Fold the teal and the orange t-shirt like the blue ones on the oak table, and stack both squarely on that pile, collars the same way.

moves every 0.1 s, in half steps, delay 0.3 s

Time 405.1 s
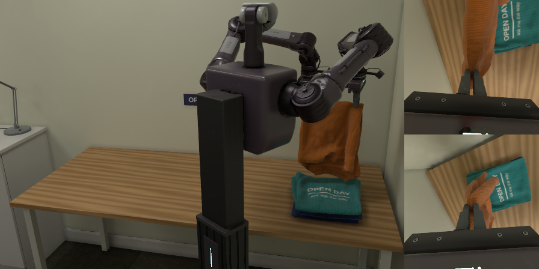C519 R660622672509598517451519415007e637542586 L616624697509598517451520415005e538539697

R508496525502484499500 L489498501502484499500e504494493
R506498524502484499500 L489498501502484499500e503490488
R505498526504484499500 L493498502502484499500e505492491
R508500533509490496500 L499500520507490498500
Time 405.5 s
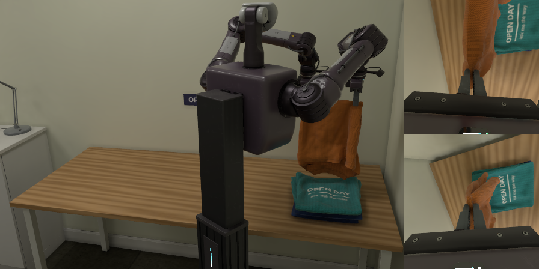C519 R662622678508598519462521410007e635543591 L615624698508598520462521410005e538538697

R512502540512496495500 L509502538512496495500
R513504543514500495500 L513504545514500495500
R513504545514500495500 L512504547514500495500
R511504544514500495500 L511502544514500495500
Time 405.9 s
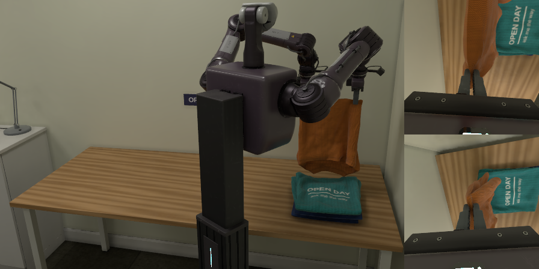C519 R664622685507597524472525407007e633545596 L614624700507597524472525407005e537536695

R509502542514500495500 L509502542514500495500
R509502538514500495500 L511502538514500495500
R510500534513500497500 L509502536511500497500
R508502525509500498500 L505502526509500496500
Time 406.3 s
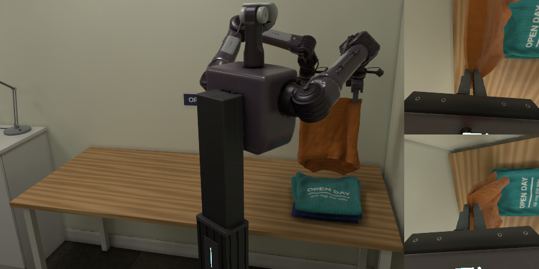C519 R667623696510594533473534410007e633550600 L617625711510594533473534410005e539537695

R504500518507500498500 L504500518507500498500
R500500506 L500498508504500499500
hold
hold
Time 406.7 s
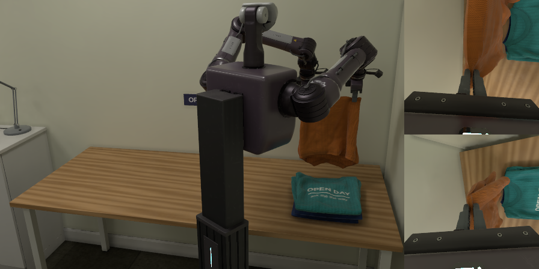C519 R669624704512591540474542413007e633554603 L619626719512591540474542413005e540539696

hold
hold
L501498496
hold
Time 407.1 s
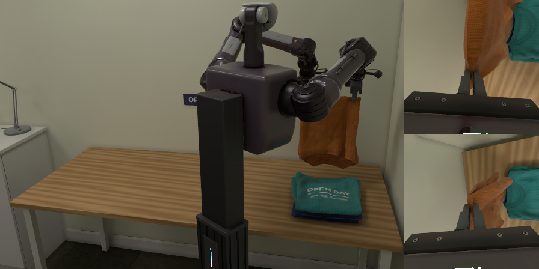C519 R669624706513590542474544414007e633555604 L619626721513590542474544414005e540539696

L499498496
hold
hold
hold
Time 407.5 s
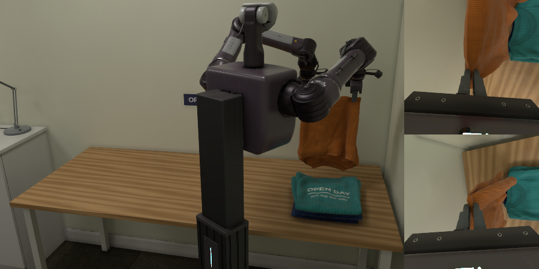C519 R670624706513590542474544414007e633555604 L620626721513590542474544414005e540539696

hold
hold
hold
hold
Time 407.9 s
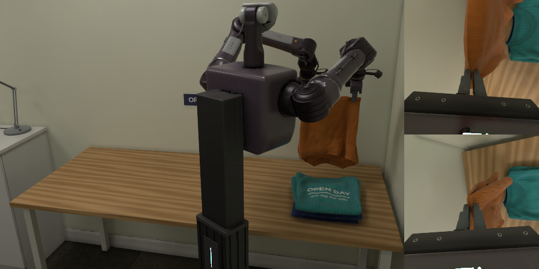C519 R669624706513590542474544414007e633555604 L620626720513590542474544414005e540539696

hold
hold
hold
hold
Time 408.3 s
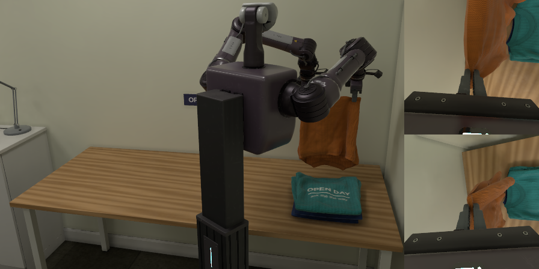C519 R670624706513590542474544414007e633555604 L620626720513590542474544414005e540539696

hold
hold
hold
R499504498 L499504498
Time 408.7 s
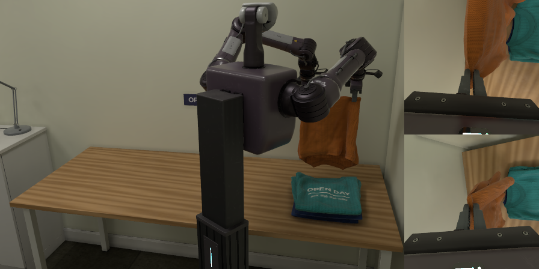C519 R670624706513590542474544414007e633555604 L620626720513590542474544414005e540539696

R500510500 L500510500
R501518502502500499500 L501518504502500499500
R501524502 L501524504
R501530498502500501500 L502530501502500499500
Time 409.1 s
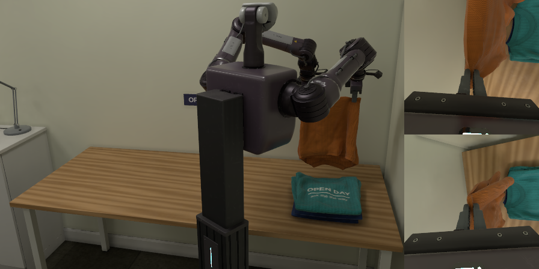C519 R670626706513590542474544414007e632555604 L620627721513590542474544414005e541539696

R499530496502500499500 L501530498
R498532493 L497532495
R497532489 L496532491
R494528482 L494530484
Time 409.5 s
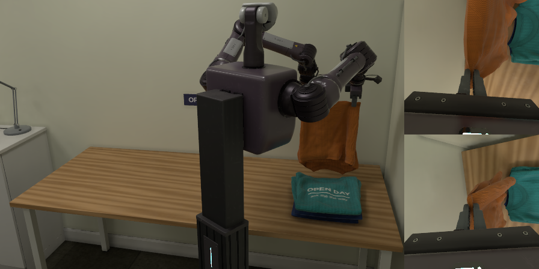C519 R670631707513589543474545414007e634558605 L620633722513589543474545415005e542541697

R492528477499500502500e508506494 L494526478
R492526475 L492524475500500500500
R493524471498500499500 L491524473498500501500
R490520468 L491520471
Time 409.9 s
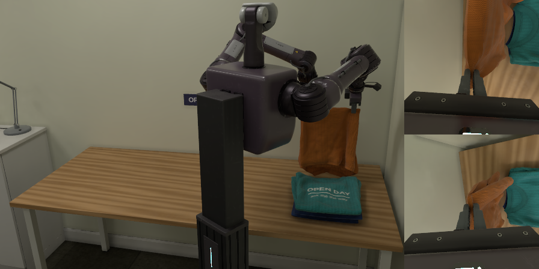C519 R670638705513589543475545414007e636561603 L620640720513589543474545415005e544545698

R490516466498500501500 L492516469498500499500
R490512466 L490514466
R491512464498500501500 L489514464498498501500
R489512464 L489514464
